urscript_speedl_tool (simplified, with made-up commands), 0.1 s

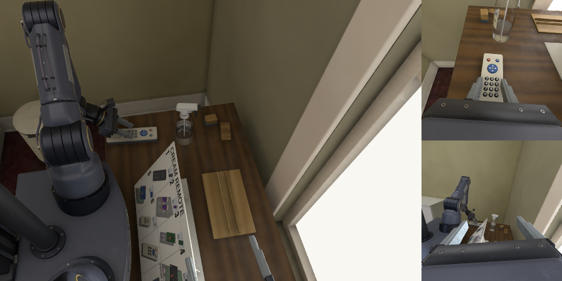R 64 582 144, -26 10 96, 93 -22 28, 110. L -242 1020 714, 71 70 10, 13 0 -99, 39. Base. Camera 1069, 6 83 56, 100 -7 0

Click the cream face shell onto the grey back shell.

right: speedl(in_tool([0.000, 0.000, 0.000, 0.00, 0.00, 0.00]), a=5)
right: rq_move(0)
left: speedl(in_tool([0.003, -0.001, 0.025, 0.00, 0.00, 0.00]), a=5)
left: rq_move(165)
set_base([0.000, 0.000, 0.00])
